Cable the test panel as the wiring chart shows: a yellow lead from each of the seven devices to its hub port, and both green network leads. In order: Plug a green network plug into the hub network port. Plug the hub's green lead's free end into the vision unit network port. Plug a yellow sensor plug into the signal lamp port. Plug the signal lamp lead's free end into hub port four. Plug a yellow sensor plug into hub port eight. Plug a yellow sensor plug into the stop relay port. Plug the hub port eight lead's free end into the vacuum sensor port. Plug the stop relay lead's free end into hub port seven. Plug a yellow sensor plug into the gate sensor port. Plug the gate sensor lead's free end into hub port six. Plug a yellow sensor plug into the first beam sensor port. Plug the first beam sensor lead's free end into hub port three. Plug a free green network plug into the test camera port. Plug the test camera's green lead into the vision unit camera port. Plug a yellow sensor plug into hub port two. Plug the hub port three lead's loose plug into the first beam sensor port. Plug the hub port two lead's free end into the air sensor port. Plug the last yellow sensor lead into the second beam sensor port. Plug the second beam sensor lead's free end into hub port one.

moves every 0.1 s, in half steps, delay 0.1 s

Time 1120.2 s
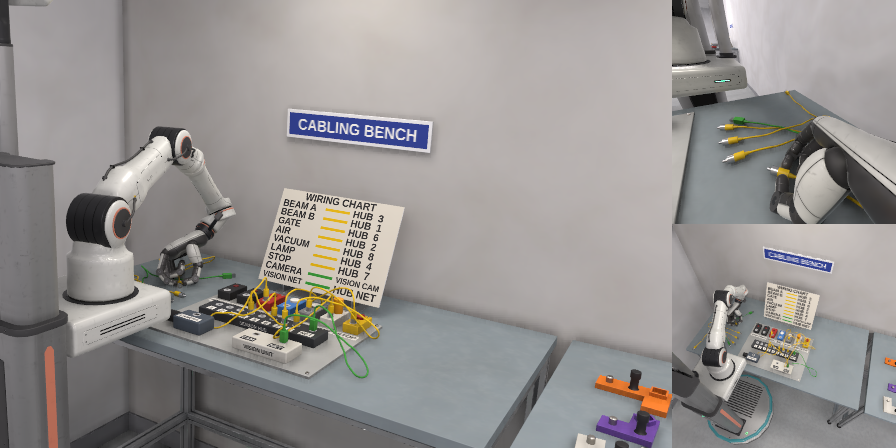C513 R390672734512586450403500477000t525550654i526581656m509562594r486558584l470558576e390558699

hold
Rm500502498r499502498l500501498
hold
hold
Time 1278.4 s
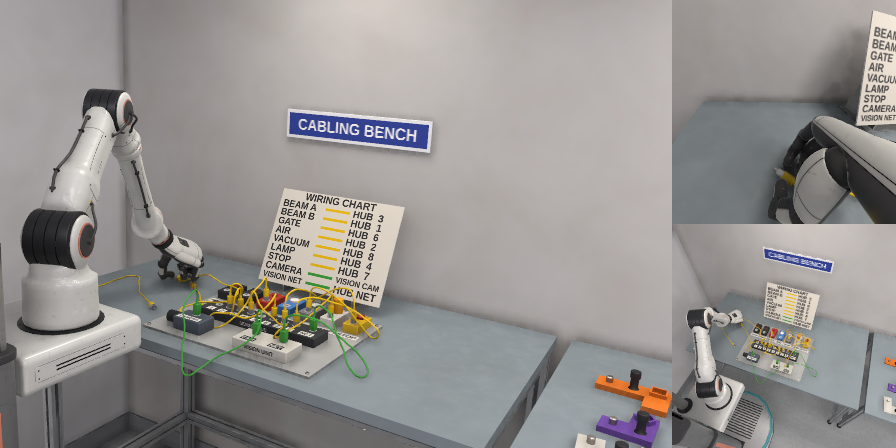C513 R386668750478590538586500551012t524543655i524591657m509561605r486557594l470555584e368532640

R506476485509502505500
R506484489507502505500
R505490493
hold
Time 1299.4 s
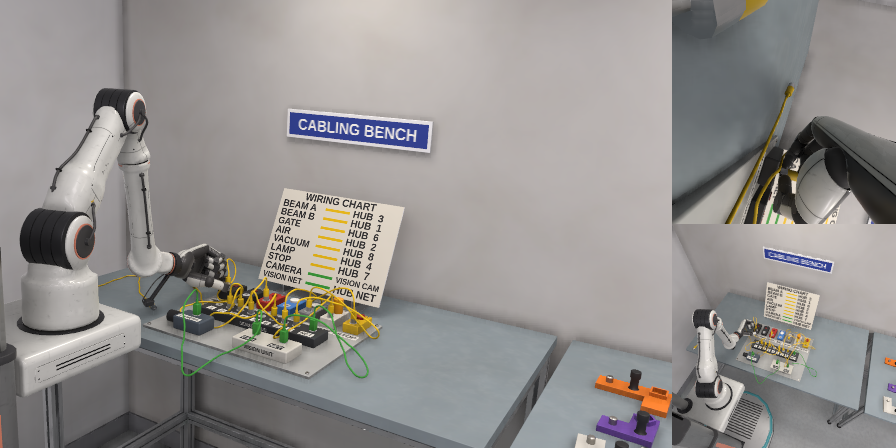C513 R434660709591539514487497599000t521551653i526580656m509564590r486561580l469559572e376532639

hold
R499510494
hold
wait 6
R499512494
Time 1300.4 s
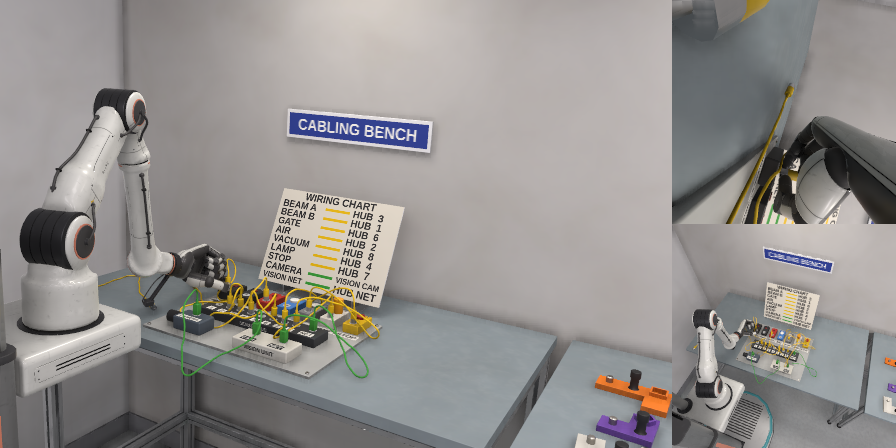C513 R434660709591539514487497599000t521551653i526580656m509564590r486561580l469559572e376532639

R499514492
hold
R499516492
hold
hold
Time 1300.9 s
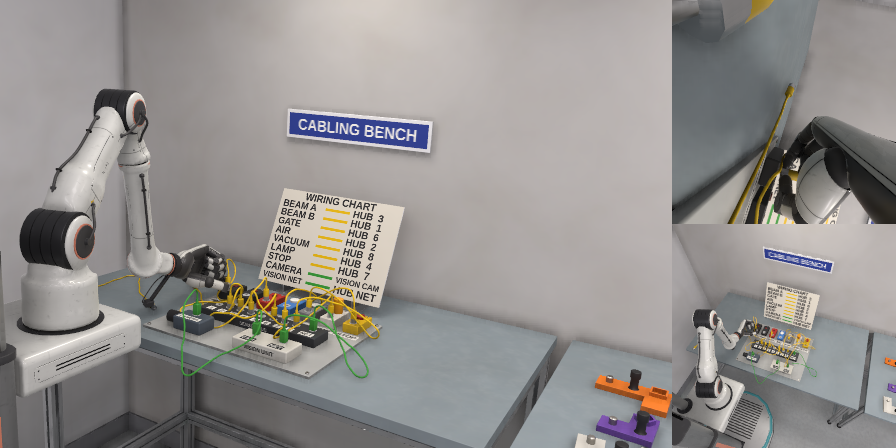C513 R434660709591539514487496599000t520551653i526580656m509564590r486561580l469559572e376532639

R499516490
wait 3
R499514492
R499512492
R499508492
R499506492
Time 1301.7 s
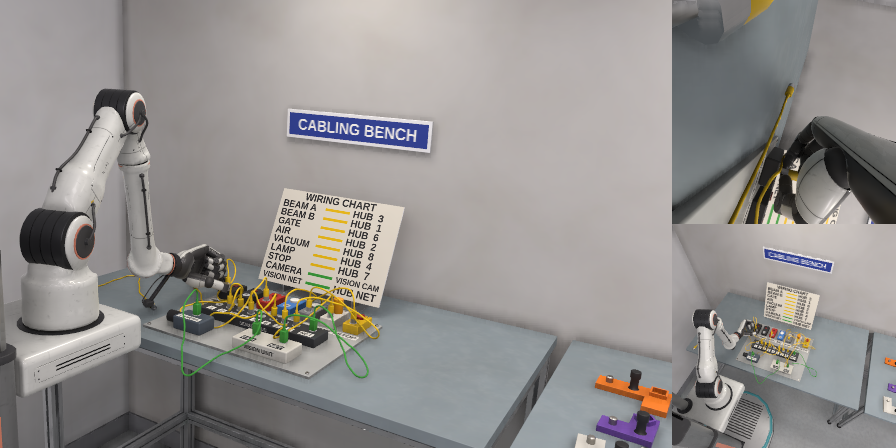C513 R434660709591539514487496599000t520551653i526580656m509564590r486561580l469559572e376532639

R499504492
hold
R499504492
hold
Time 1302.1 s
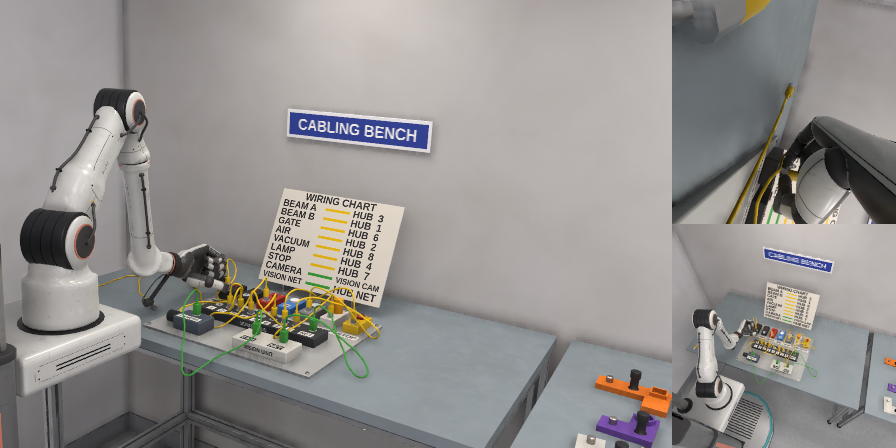C513 R434660709591539514487497599000t521551653i526581656m509564590r486561580l469559572e375532639

hold
Rt506520491i504480489m500500501r500500501l500500501
Rt504510496i502490494m500498506r500498506l502497503
Rt504499500i500502499m500498512r500496512l502497508
Rt503495501i499506500m499501511r500498507l501497510
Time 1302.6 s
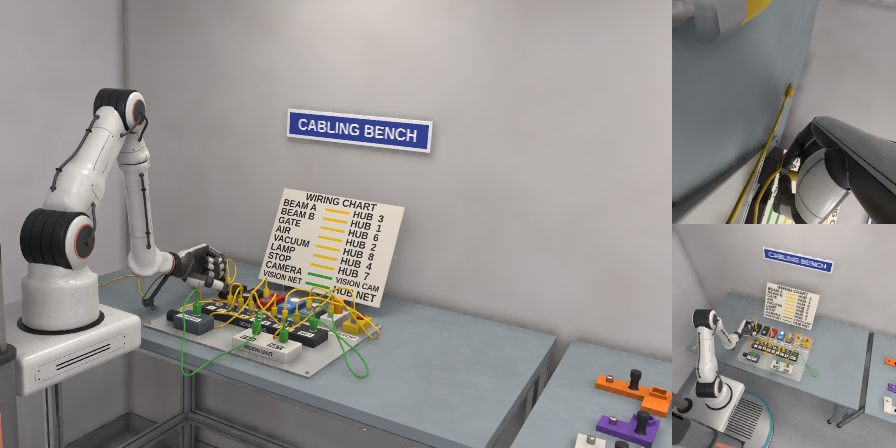C513 R434660709591539514487497599000t521551654i526581657m509563592r486560582l469558574e375532639

R501504494498500500500t503495501i499506500m499500509r500499504
Rt501495501i499505500r500500503
R500500498t500499500m500500502l500500502
Rm500500501r500500503
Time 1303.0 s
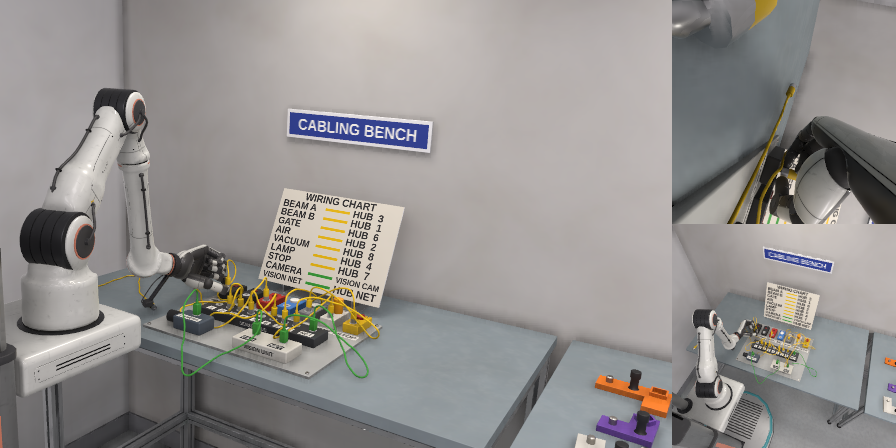C513 R434660708591539513487497599007t525546654i525587656m509562604r486557590l470555583e375532639

Ri500502501m500500501r500500502
Ri500501501
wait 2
R502498498
R502494498i500500501
R502490500
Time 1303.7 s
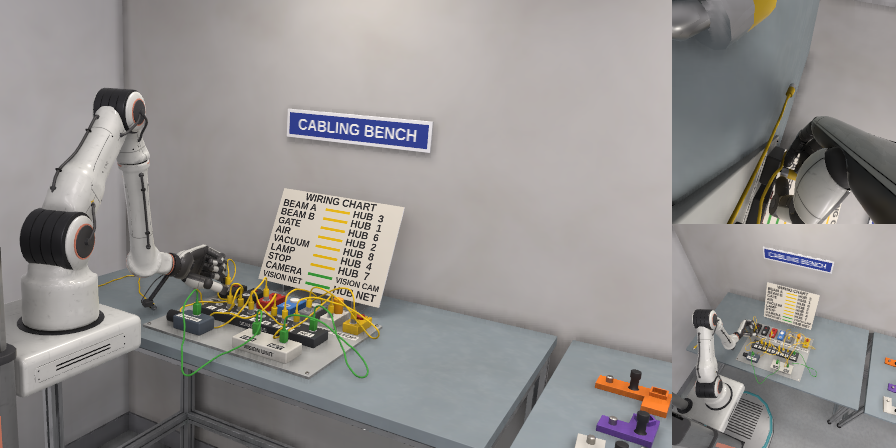C513 R434660708591539513487497599007t524546654i525588656m509562605r486557594l470555585e375532639

R502488500
R502486498i500499500
R502486498i500499499
R502486498
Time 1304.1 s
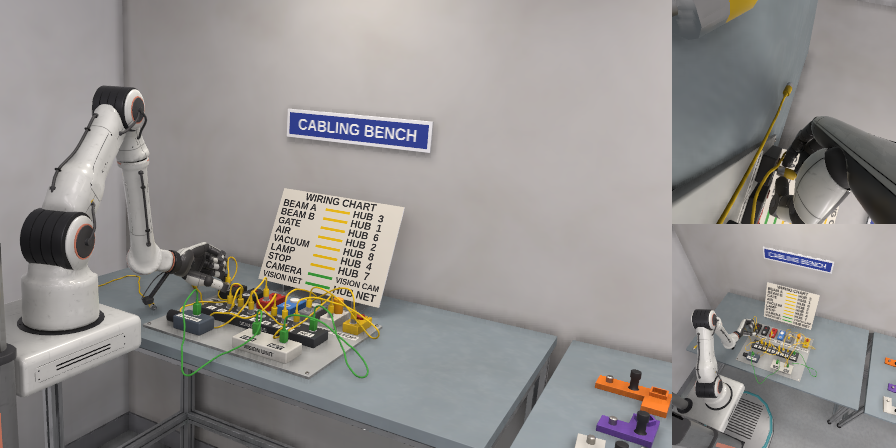C513 R434658708591539513487498599007t524546654i525588657m509562605r486557594l470555585e375530637

R502490498
R502494498
hold
R500498498
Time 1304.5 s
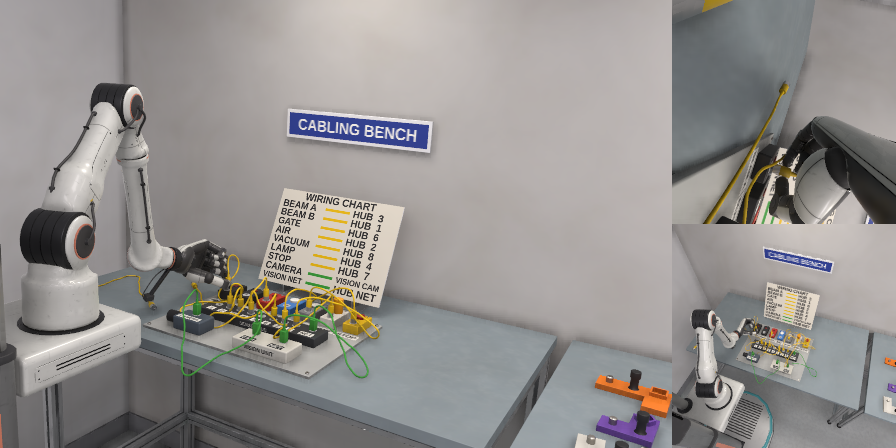C513 R434656709591539513487498599007t524546654i525588656m509562605r486557594l470555585e375529636

hold
Rt500502500i500497500
Rt500504500i500495500
hold
Rt500503500i501495500
Rt500498500i500499499
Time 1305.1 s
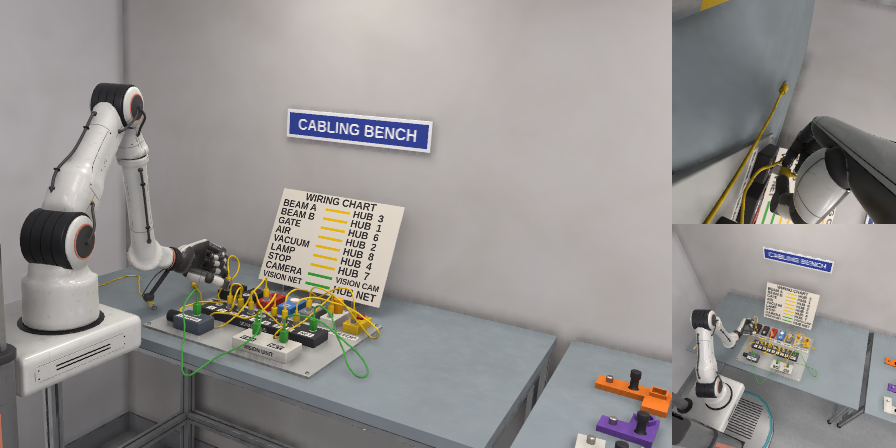C513 R434656709591539513487498599002t525549654i525584657m509562605r486557594l470555585e375529636

Rt501507497i502491496m500500498r500500498l501500498
Rt502517492i503483490m500499495r500500496l501500496
Rt503523488i504478487r500500496
Rt503522489m500500495r500500496l501501496
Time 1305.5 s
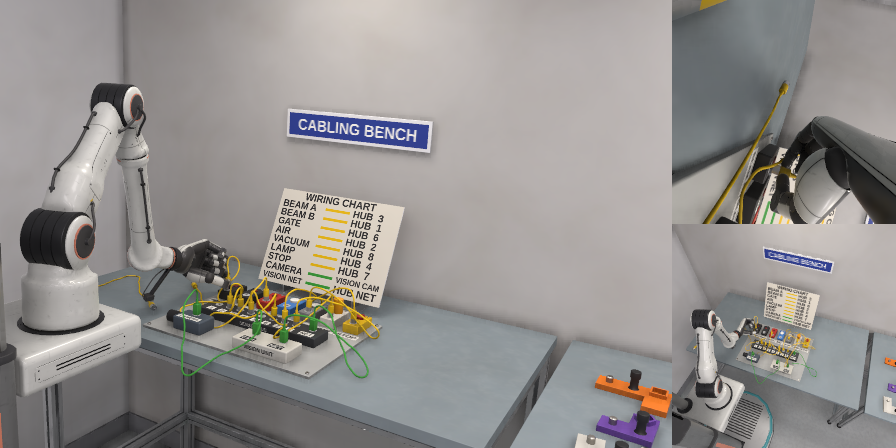C513 R434656709591539513487498599000t525551654i526581656m509561602r486557591l470556582e375529636

Ri504479488m500500495r500500496l501501496
Rr500500496
Rm500500496r500501496l500501497
Rt503521489m500500496r500501496l500501497
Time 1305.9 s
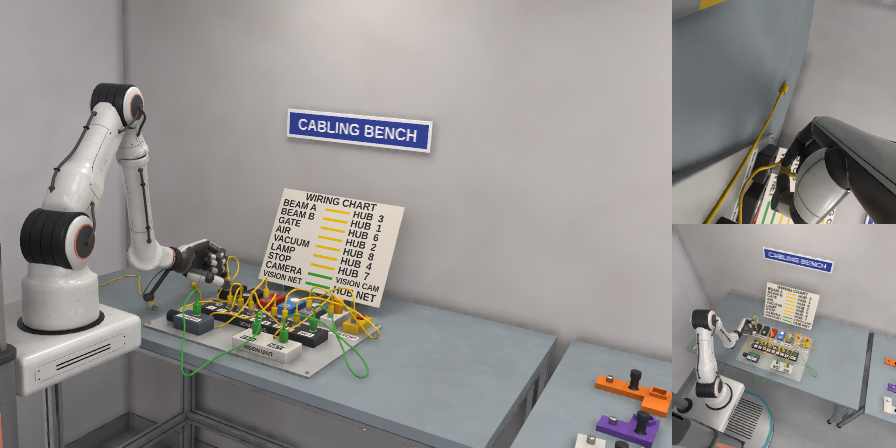C513 R434656709591539513487498599000t525552653i526581656m509561596r486557586l470557578e375529636

hold
Rm500501496r499501497l500501497
R500500498
R501504496m500502498r499502498l500501498
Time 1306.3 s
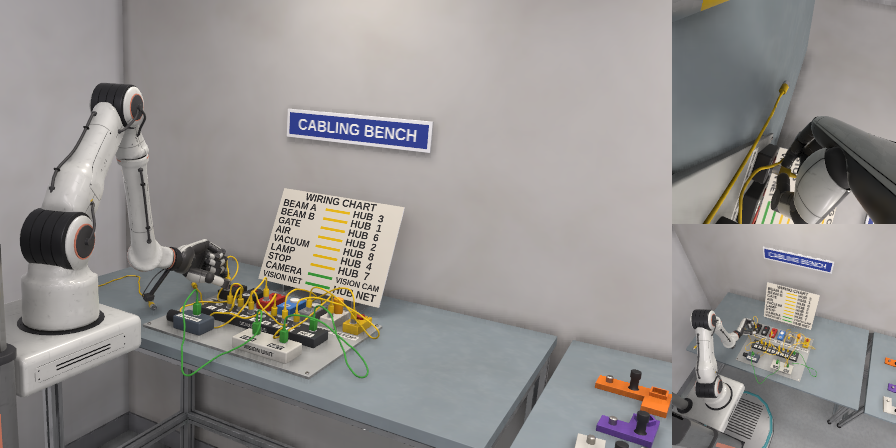C513 R434656709591539513487498599000t525552653i526581656m509562591r486558582l470558574e375529636

R499506496m500502498r500502498l500501499
R499508496
R501510496
R501512494
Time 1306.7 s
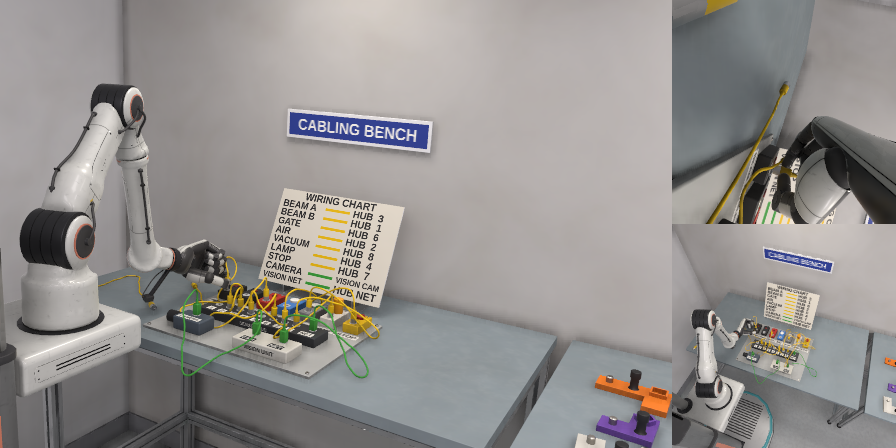C513 R434657709591539513487497599000t523552653i526582656m509564589r486560580l469559573e375529636

R501514494
R501516494
hold
hold
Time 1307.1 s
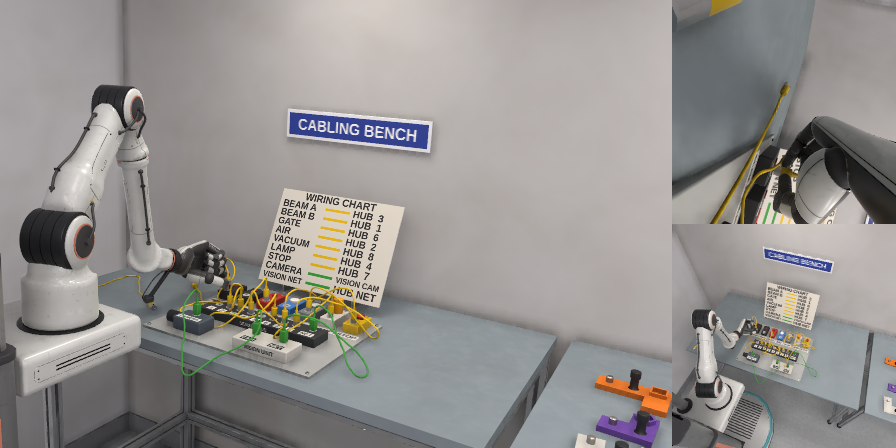C513 R434657709591539514487497599000t521552653i526582656m509564589r486560580l469559572e375530637

R503514492
hold
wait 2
R501516490
hold
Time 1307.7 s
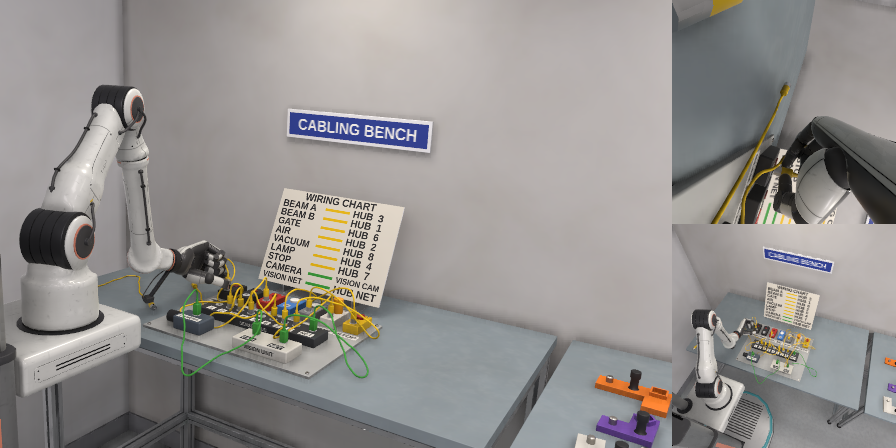C513 R434657709591539514487497599000t521552653i526582656m509564589r486560580l469559572e375530637

R502518488
R504518486
hold
hold
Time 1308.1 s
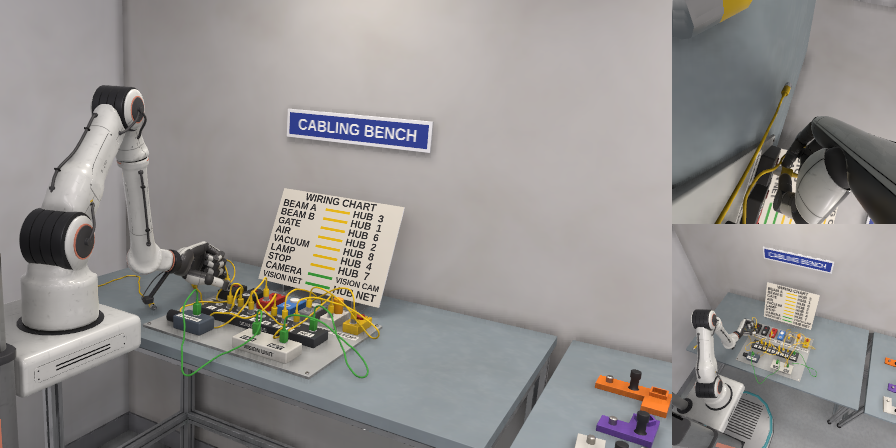C513 R434658709591539514487497599000t522553653i526582656m509564589r486560580l469559572e375531637

R502512488
hold
R504512488
R504514486
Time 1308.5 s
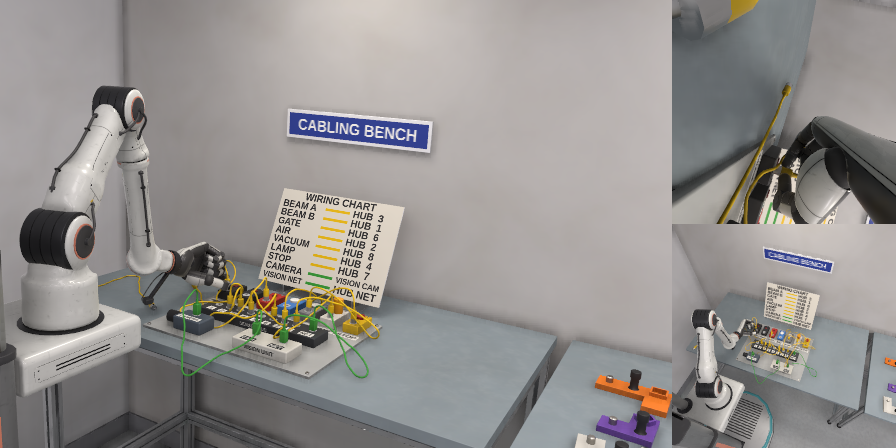C513 R434658708591539514487496599000t522553653i526582656m509564589r486560580l469559572e375531637

hold
R502512486
hold
hold
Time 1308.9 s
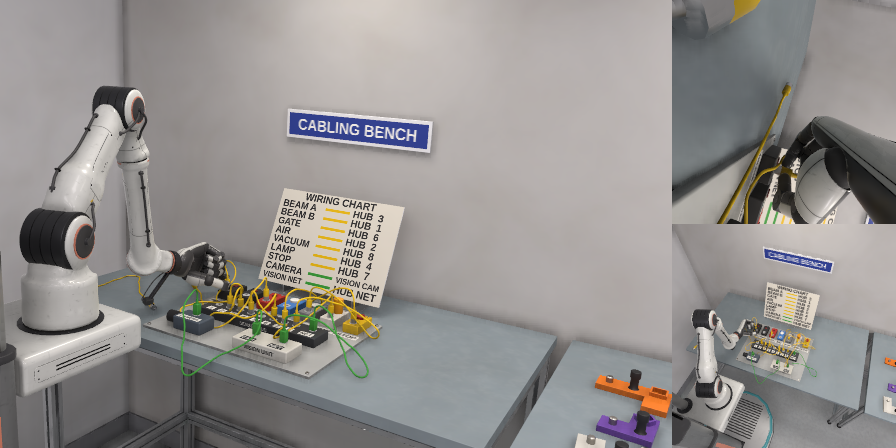C513 R434658708591539514487496599000t523553653i526582656m509564589r486560580l469559572e375531637

Rr499501499
Rt504513494i503485492m500499504r500500502l501499502
Rt502500499i500498498m500497510r500499505l501497508
Rt502490502i499508500m500499509r500497512l501498506
Rt502488503i499509501m500499506l501498509
Rt500489502i499507500m500498506r500499507
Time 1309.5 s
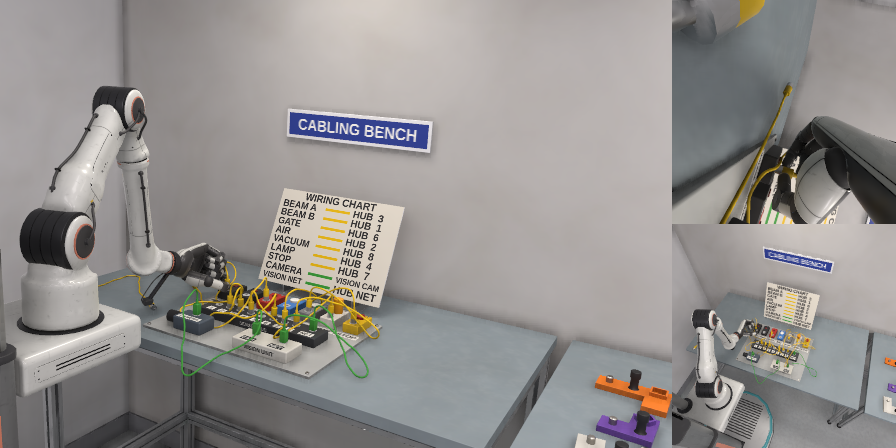C513 R434659707591539513487497599002t524551653i525586656m509562597r486559586l469557579e375531638

Rt500496500i500505500m500498505r500500505l501499504
Rt500500499i500503500m500501505r500500504l500500502
Rm500502503
R500496500t500501500
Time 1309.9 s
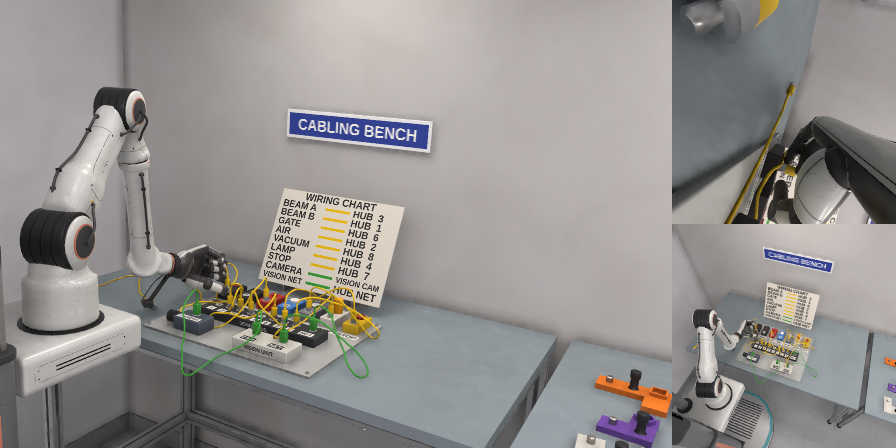C513 R434660707591539513487497599015t524541655i525594656m509560604r486557595l470556584e376531638

R500494502i500500501
R500494502i500499500
R500496500i500498500
R500496500i500498500r500500499
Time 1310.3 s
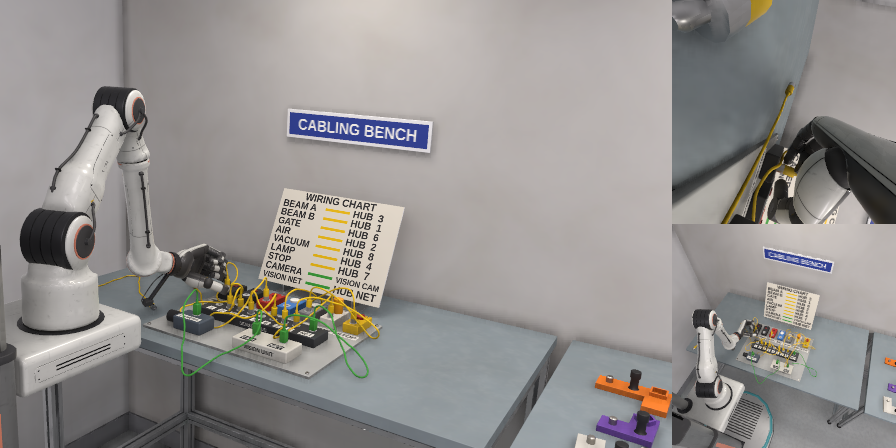C513 R434659707591539513487498599015t525542655i525594657m509562605r486557596l470556585e376531638

R498496500i500498500
R494494497
R488490496r500500499
R479486495
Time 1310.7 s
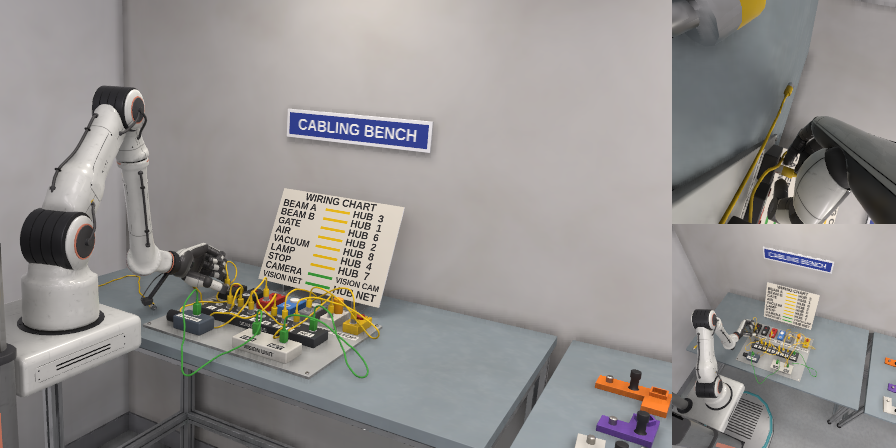C513 R433659707591539513487498599014t525542655i525592657m509562605r486557595l470556585e375530637

R470482496
R463478492
R459476492
R455474491
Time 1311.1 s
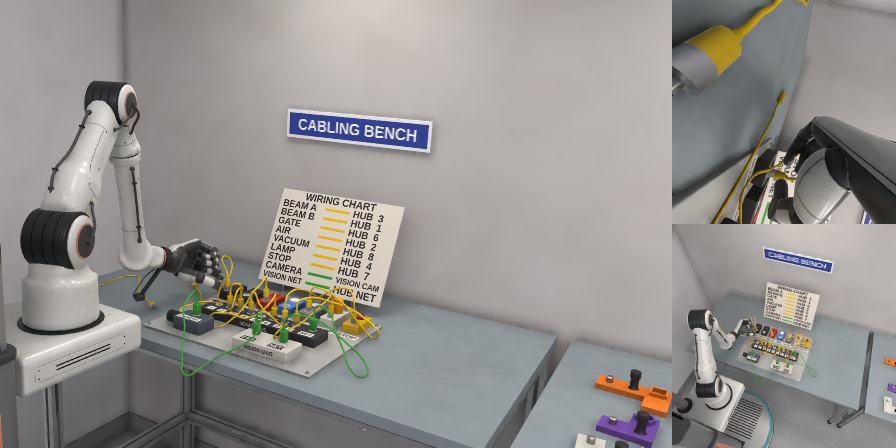C513 R427655707591539513487498599013t525542655i525592657m509562605r486557594l470556585e371527635

R457476492
R467480493
R479486495
R491494495
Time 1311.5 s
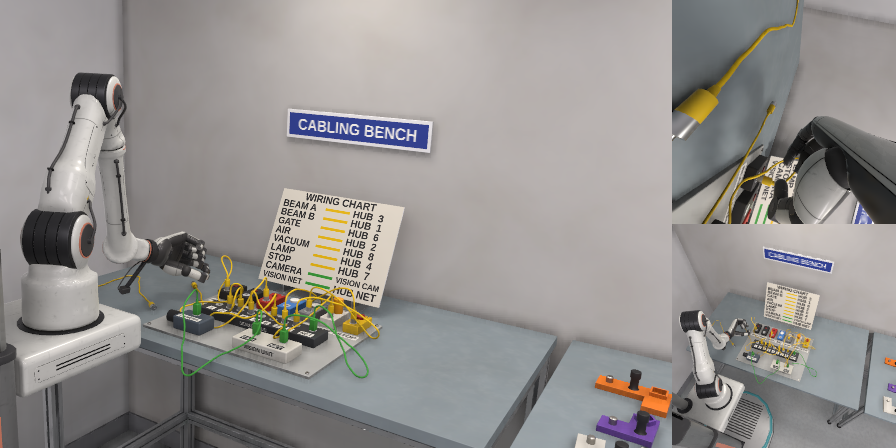C513 R418650706591539513486497599013t525542655i525592657m509562605r486557594l470556585e365523631

hold
hold
hold
R500492500503502505500t500501500i500498500r500500499l500500499
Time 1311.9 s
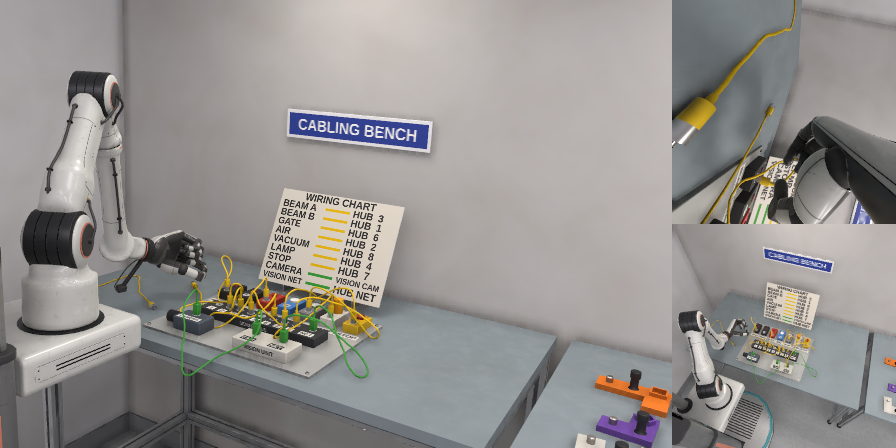C513 R417650705591539513487498599013t525542655i525592657m509562605r486557594l470556585e364523630

R497486504506506511500t500503499i500496499m500500498r500500497l501500498
R499478506511508522500t500501500i500499500m499500500r500500499l501500500
R499472510516512531500m500500501r500500501
R498468512522516540500l500500501
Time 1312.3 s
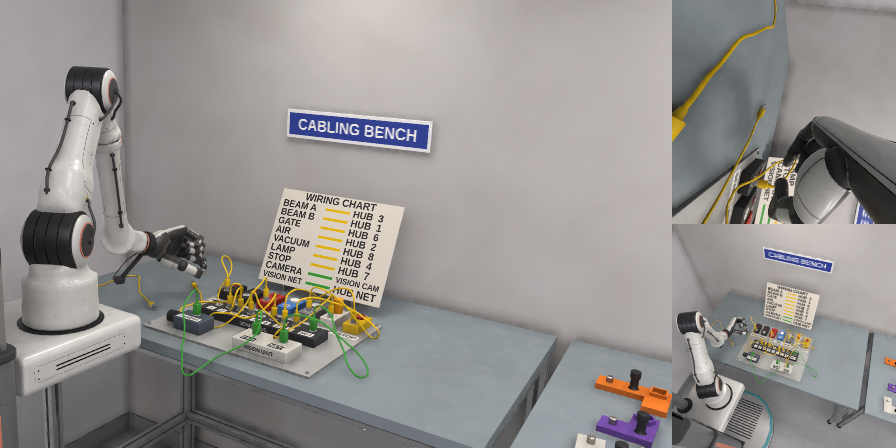C513 R416647707587548511492490599011t525544654i525590656m509562604r486557593l470556584e364520626

R496468516526518546500
R496474516525520548500
R498482516527522548500
R497490518527522548500
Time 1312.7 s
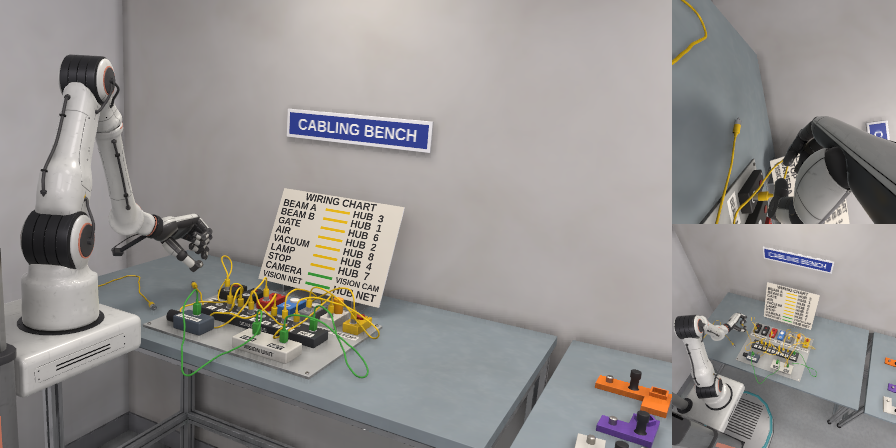C513 R414643710568573511513473595012t525543655i525591657m509561605r486557594l470556585e365514616

R497494518525524548500
R496498516525524548500
R496498516525524548500
R495498518523526548500
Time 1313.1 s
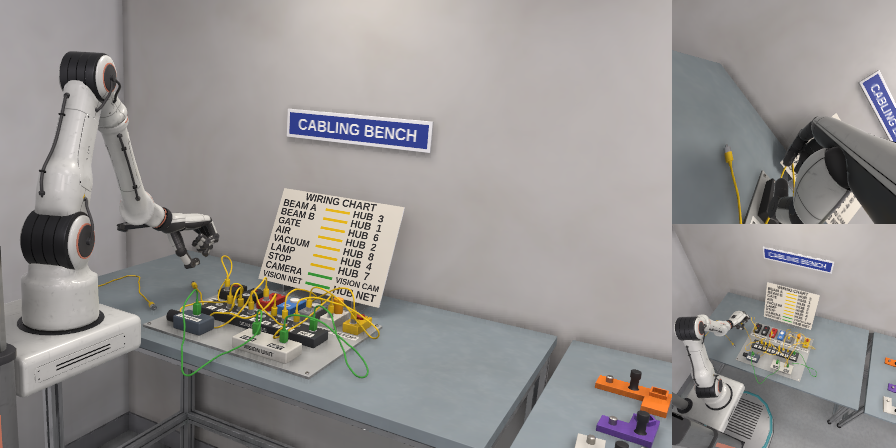C513 R412643715540590518541465584012t525543655i525591657m509562605r486557594l470556585e367512612

R496498516523528548500
R496500516524528546500
R496504516522526546500
R494508515518526543500
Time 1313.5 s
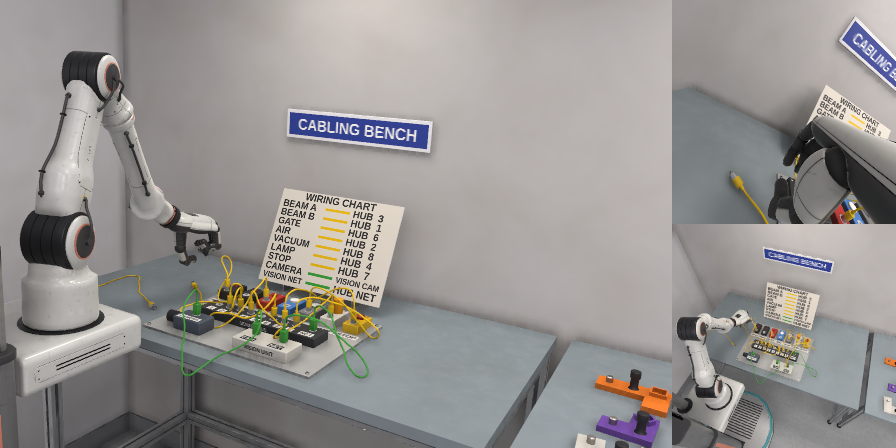C513 R409644719511595529569472567012t525543655i525591657m509562605r486557594l470556585e369512611

R496512514517526539500
R496518514515524535500
R496524512513522532500
R497530510510518528500
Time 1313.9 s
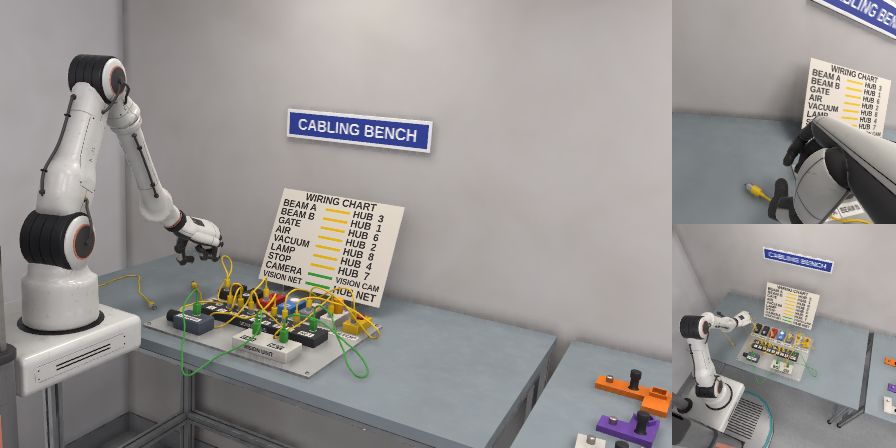C513 R407647724490591540586488550012t525543655i525591657m509562605r486557594l470556585e371514614

R497534510509514522500
R495540507506510515500
R495542507505508509500
R495540507503504505500
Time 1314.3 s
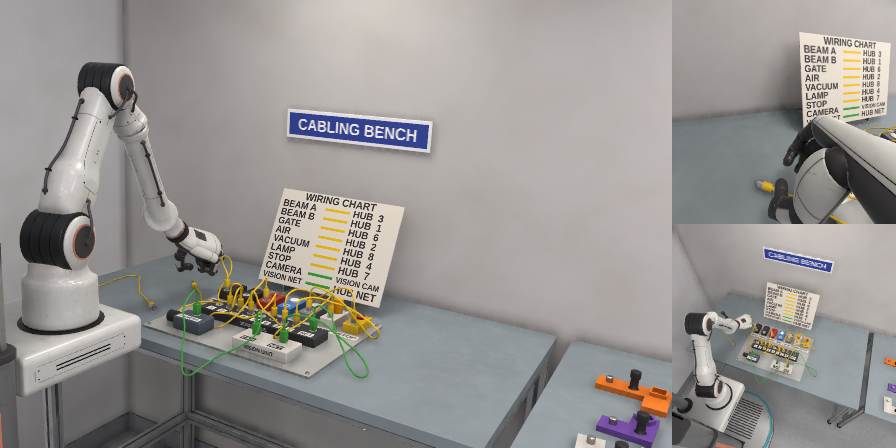C513 R406655726481586546591499540012t525543655i525591657m509562605r486557594l470556585e374518621

R497534508502502502500
R497526504
R498516500
R500506498
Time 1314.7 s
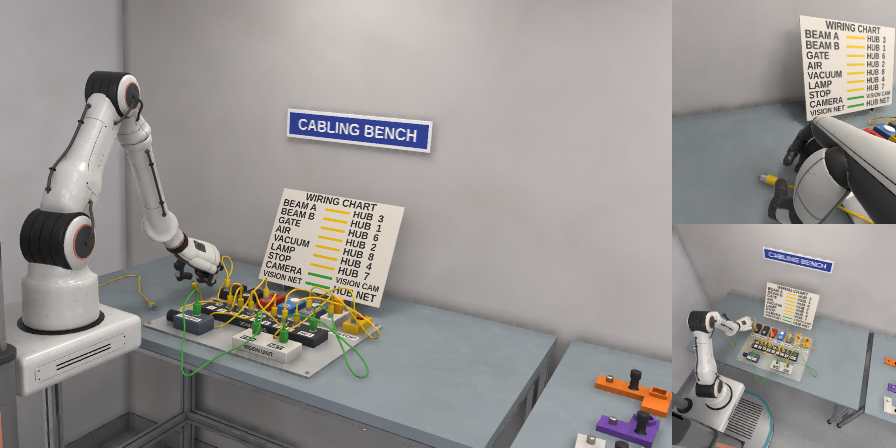C513 R405663728480586547592500539012t525543655i525591657m509562605r486557594l470556585e375522627

hold
hold
R497504504
R494512511
R489522519500498500500
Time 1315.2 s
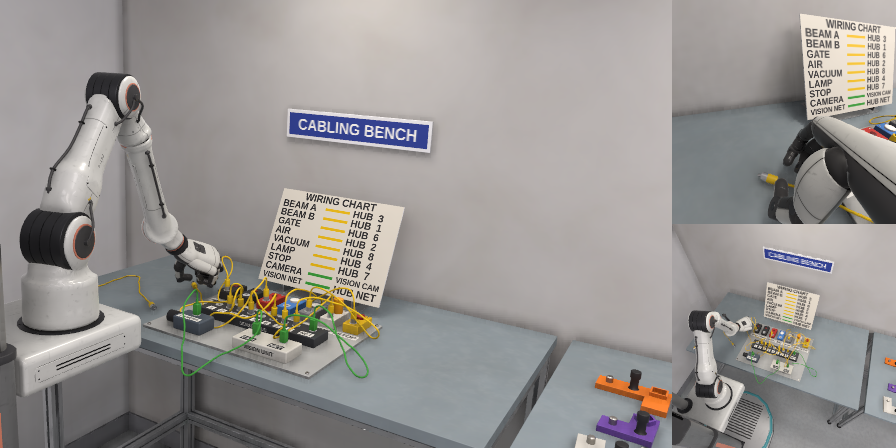C513 R404664729480586548592500539012t525543655i525591657m509562605r486557594l470556585e375523629

R489528521
R492526515
R495522505
R498514500
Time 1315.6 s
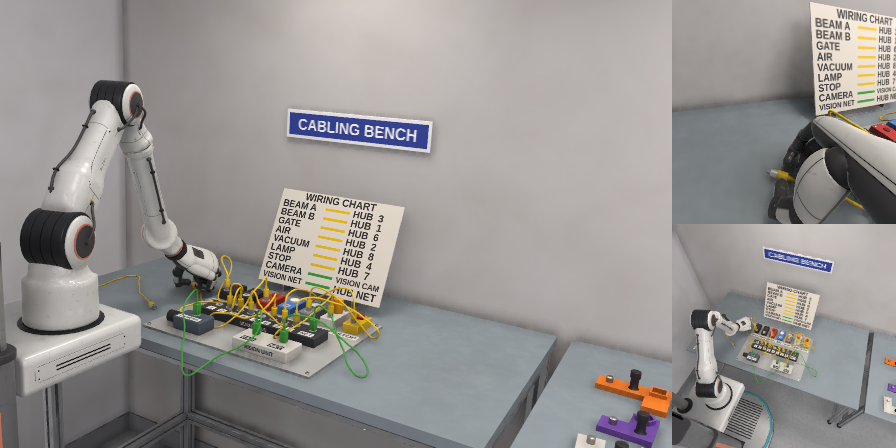C513 R402670733479586547592500540012t525543655i525591657m509562605r486557594l470556585e375528634

R501510496
hold
R501506496
hold
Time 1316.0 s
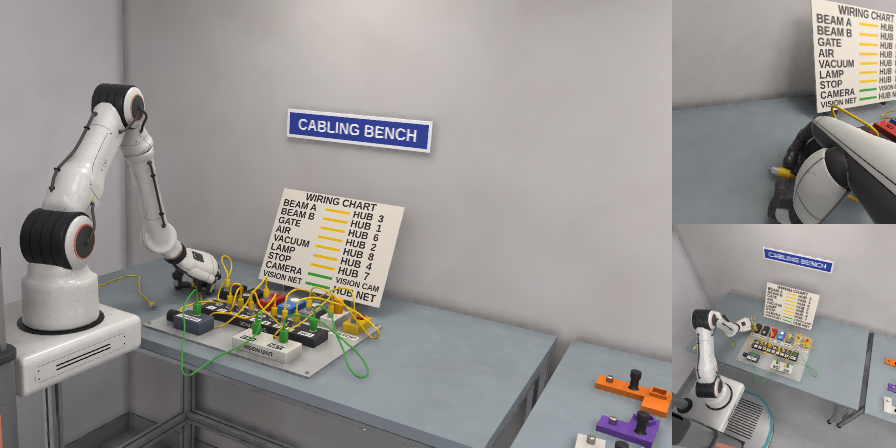C513 R402671733479586548592500540011t525543654i525590656m509562605r486557594l470556585e375529636

hold
Rt499501501i500499501
Rt499505501i500496501
hold
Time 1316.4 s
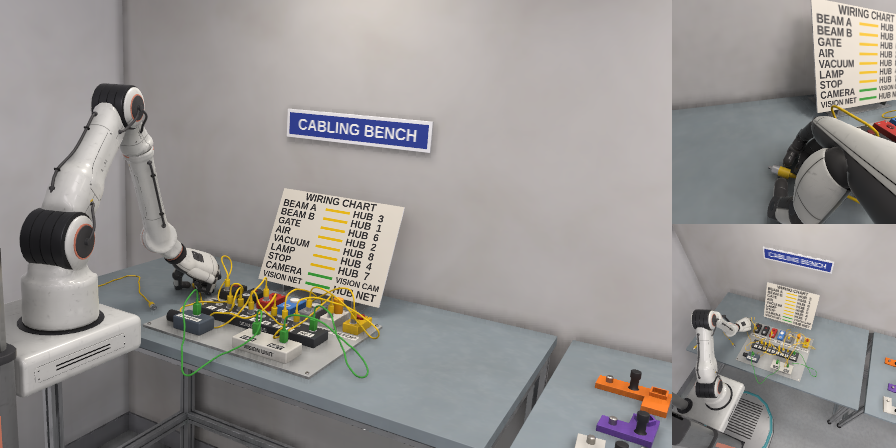C513 R402671734479586548592500540011t525543654i525590656m509562605r486557594l470556585e375529636

Rt499504500i500495500
Rt499503500i500495500
hold
Rt499502500i501496500
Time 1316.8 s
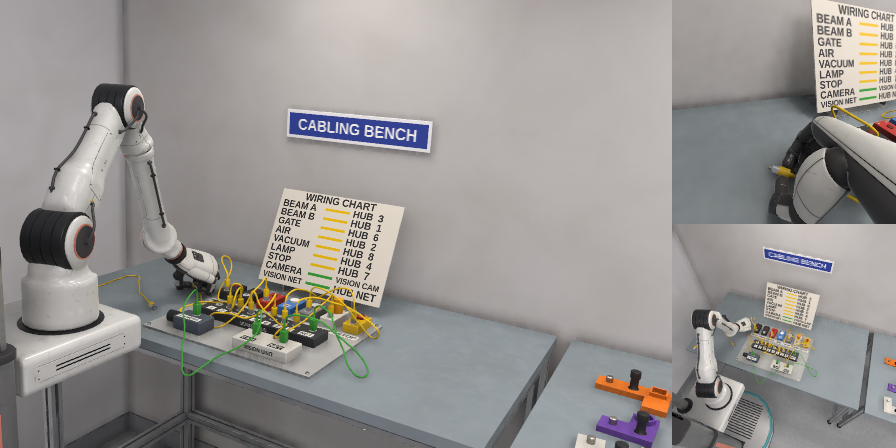C513 R402671734479586547592500540004t526548654i525584656m509562605r486557594l470556585e375529636

Rt499499500i500499500
Rt499501499i500498499m500500498r500500498l500500499
Rt499504498i500495498m500499495r500500496l501500496
Rt499506498i501494498r500500496
